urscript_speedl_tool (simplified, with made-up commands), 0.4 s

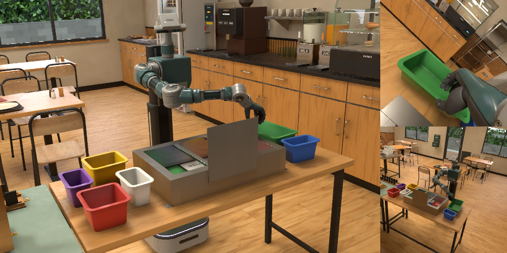R 300 611 1921, 8 99 8, 75 -11 66, 28, tips 15 25 124, 21 68 125, 4 69 125, -13 69 122, -27 71 109. Base. Camera 756, -1 31 95, 100 4 0

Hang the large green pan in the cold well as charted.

speedl(in_tool([0.003, 0.011, 0.017, 0.00, 0.00, 0.00]), a=5)
rq_move(181)
set_thumb([0.000, 0.000, 0.000])
set_index([0.000, 0.000, 0.000])
set_middle([0.000, 0.000, 0.000])
set_ring([0.000, 0.000, 0.000])
set_little([0.000, 0.000, 0.000])
set_base([0.000, 0.000, 0.000])
